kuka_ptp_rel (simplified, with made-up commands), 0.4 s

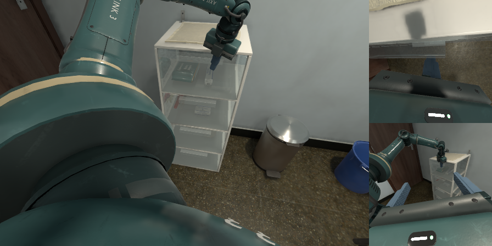R joints 47 32 -19 113 -66 67 -39, 412 -48 559, -2 100 -7, 99 3 13, 110. L joints -43 132 22 77 -73 72 37, 510 512 389, 5 32 -95, 45 -85 -27, 0. Torso joints 197. Camera 75 68 681, 40 59 -70, 83 -56 0

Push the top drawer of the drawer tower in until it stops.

R: PTP_REL {A1 0.05, A2 -0.06, A3 -0.08, A4 -0.10, A5 -0.05, A6 0.02, A7 -0.02}
L: PTP_REL {A1 -2.36, A2 0.80, A3 0.87, A4 -3.97, A5 1.16, A6 -0.06, A7 -2.46}
